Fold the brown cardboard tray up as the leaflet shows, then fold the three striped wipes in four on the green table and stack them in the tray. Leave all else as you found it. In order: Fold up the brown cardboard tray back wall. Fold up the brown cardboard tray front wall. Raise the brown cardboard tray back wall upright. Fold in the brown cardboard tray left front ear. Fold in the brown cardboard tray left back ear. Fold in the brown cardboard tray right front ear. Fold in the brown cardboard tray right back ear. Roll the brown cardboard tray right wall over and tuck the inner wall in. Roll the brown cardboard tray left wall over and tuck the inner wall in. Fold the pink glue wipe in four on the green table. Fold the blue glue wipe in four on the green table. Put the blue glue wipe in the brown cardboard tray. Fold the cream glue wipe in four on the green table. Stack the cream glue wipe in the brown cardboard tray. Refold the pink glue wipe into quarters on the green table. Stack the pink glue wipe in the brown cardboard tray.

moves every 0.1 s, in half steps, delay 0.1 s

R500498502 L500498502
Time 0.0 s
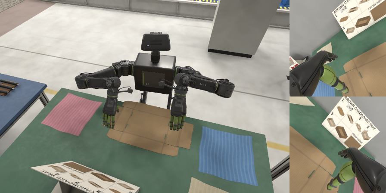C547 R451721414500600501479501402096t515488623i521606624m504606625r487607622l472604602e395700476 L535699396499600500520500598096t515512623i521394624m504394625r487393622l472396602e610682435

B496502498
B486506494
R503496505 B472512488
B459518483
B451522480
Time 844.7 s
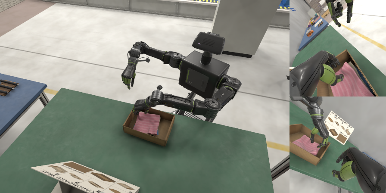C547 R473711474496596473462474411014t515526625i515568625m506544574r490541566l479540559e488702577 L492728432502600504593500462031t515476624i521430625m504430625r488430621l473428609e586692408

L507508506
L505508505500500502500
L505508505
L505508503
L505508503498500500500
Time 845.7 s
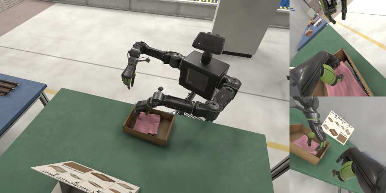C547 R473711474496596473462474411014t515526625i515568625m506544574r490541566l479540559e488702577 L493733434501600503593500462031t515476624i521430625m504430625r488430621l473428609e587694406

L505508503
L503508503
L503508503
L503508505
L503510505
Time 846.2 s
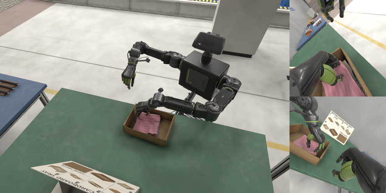C547 R473711474496596473462474411014t515526625i515568625m506544574r490541566l479540559e488702577 L494736435502600503593500462031t515476624i521430625m504430625r488430621l473428609e588696405

L503510503
L503510503
L503508503
L503508503
L503508503
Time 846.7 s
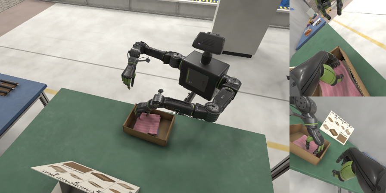C547 R473711474496596473462474411014t515526625i515568625m506544574r490541566l479540559e488702577 L494739436502600503593500462031t515476624i521430625m504430625r488430621l473428609e588697405

L505508503
L505508505
L503508505
L503508503e498498502
L503508503
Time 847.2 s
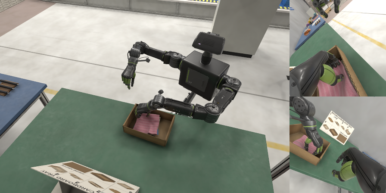C547 R473711474496596473462474411014t515526625i515568625m506544574r490541566l479540559e488702577 L494742437501600503593500462031t515476624i521430625m504430625r488430621l473428609e588699405

hold
hold
hold
L502484498t500508500i500492500m500493500r500492500l500492500
L502466498t500519500i500477500m500481500r500482500l500481499
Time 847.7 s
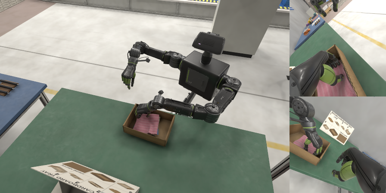C547 R473711474496596473462474411014t515526625i515568625m506544574r490541566l479540559e488702577 L494743437502600503593500462031t515476624i521431625m504430625r488430621l473428609e588698405

L504446501t500519500r500482500
L506432499i500488500r500487500
L511428496502500500500t500505500r500495500l500497499
L519432496i500502500e515464499
L528438492503494503500i500501500
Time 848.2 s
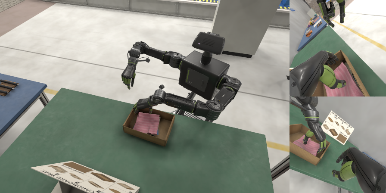C547 R473711474496596473462474411014t515526625i515568625m506544574r490541566l479540559e488702577 L495729437501600503593500462070t515496624i521410625m504411625r488411622l473409608e588692405

L539442488505488505500
L548448486505484505500l500501500
L554450485505484505500
L558454486507484506500l500501501
L559456484507484506500l500501501
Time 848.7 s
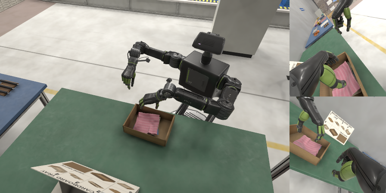C547 R473711474496596473462474411014t515526625i515568625m506544574r490541566l479540559e488702577 L505715434496600507596505472070t515496625i521410625m504411625r488410622l473409608e600684399

L561458484507486504500e561478481
L562462487507486504500l500499500
L566468490505484505500
L570474490501484506500
L572480491501484506500
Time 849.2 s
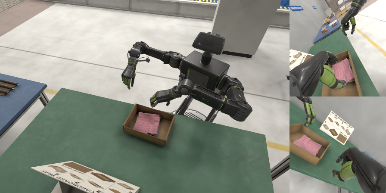C547 R473711474496596473462474411014t515526625i515568625m506544574r490541566l479540559e488702577 L521704430490599512599512488070t515496625i521410625m504411625r488410622l473409609e619680393

L574484489501482506500
L576488490501482504500
L575488492501484504500e578496498
L573488491501484506500e579498503
L573488491501482506500
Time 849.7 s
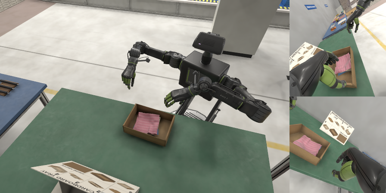C547 R473711474496596473462474411014t515526625i515568625m506544574r490541566l479540559e488702577 L541700428482598511598518504070t515496625i521410625m504411625r488410622l473409609e640679391

L575488492501482504500
L575488492501484504500
L573488491501484506500
L569490492501484504500
L557490494501486504500
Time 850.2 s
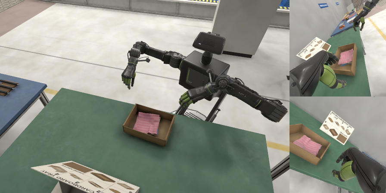C547 R473711474496596473462474411014t515526625i515568625m506544574r490541566l479540559e488702577 L561697425474596508595524520070t515496625i521410625m504411625r488410622l473409609e661682393

L542492497502490502500
L521496496
hold
L500500500500500500500
hold
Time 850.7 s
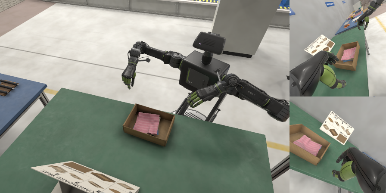C547 R473711474496596473462474411014t515526625i515568625m506544574r490541566l479540559e488702577 L570696424471596506593526527070t515496625i521410625m504411625r488410622l473409609e670685395

hold
hold
hold
L498498498
L498500498
hold
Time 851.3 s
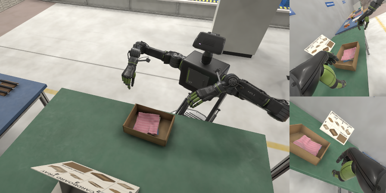C547 R473711474496596473462474411014t515526625i515568625m506544574r490541566l479540559e488702577 L570696424471596506592526528070t515496625i521410625m504411625r488410622l473409609e670685395

hold
hold
hold
hold
hold
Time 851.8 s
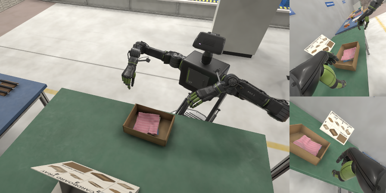C547 R473711474496596473462474411014t515526625i515568625m506544574r490541566l479540559e488702577 L569696424471596506592526528070t515496625i521410625m504411625r488410622l473409609e670685395

hold
hold
hold
hold
hold
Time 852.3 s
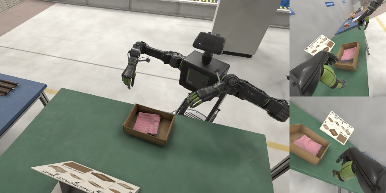C547 R473711474496596473462474411014t515526625i515568625m506544574r490541566l479540559e488702577 L569696424471596506592526528070t515496625i521410625m504411625r488410622l473409609e670685395

done
